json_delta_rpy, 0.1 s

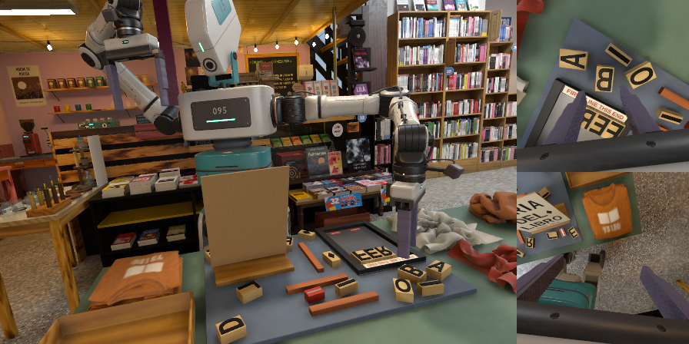R 338 -156 483, 0 0 -100, 0 -100 0, 128. L 374 509 90, 0 0 -100, 87 -49 0, 56. Base. Camera 1018 297 423, -96 -20 -20, -19 98 -8

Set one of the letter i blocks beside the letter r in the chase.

{"left": {"position": {"x": 10.4, "y": 5.7, "z": -0.2}, "rotation": {"roll": -0.3, "pitch": 0.1, "yaw": -7.3}}}
